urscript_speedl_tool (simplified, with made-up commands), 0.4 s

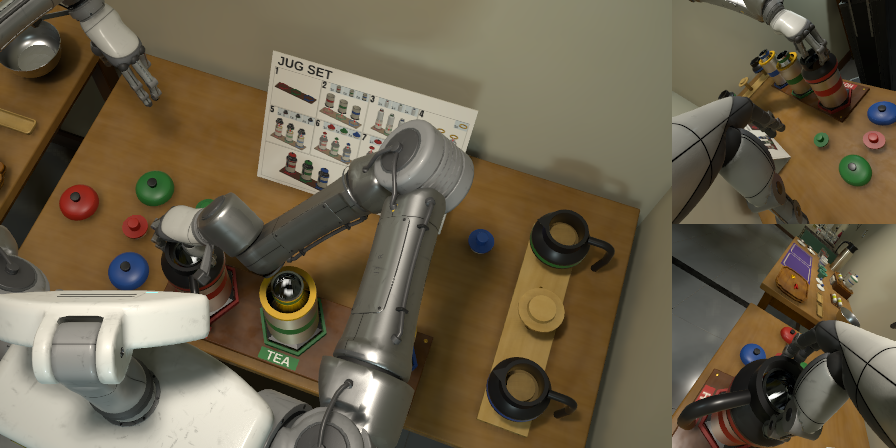R -271 1299 539, 0 100 -1, -88 0 47, 73, tips 11 5 134, 27 94 136, 7 96 135, -11 45 61. L -397 1221 859, 1 100 0, -77 0 64, 104, tips 9 10 133, 25 -113 135, 7 -113 135, -11 -44 71. Base. Camera 1528, 0 91 42, 100 0 0

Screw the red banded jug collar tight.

right: speedl(in_tool([0.001, 0.002, -0.002, 0.00, 0.01, 0.80]), a=5)
right: rq_move(111)
right: set_thumb([0.000, 0.000, 0.000])
right: set_index([0.000, 0.000, 0.000])
right: set_middle([0.000, 0.000, 0.000])
right: set_ring([0.000, 0.000, 0.000])
left: speedl(in_tool([0.000, 0.001, 0.000, 0.00, 0.00, 0.00]), a=5)
left: rq_move(0)
left: set_thumb([0.000, 0.000, 0.000])
left: set_index([0.000, 0.000, 0.000])
left: set_middle([0.000, 0.000, 0.000])
left: set_ring([0.000, 0.000, 0.000])
set_base([0.000, 0.000, 0.000])
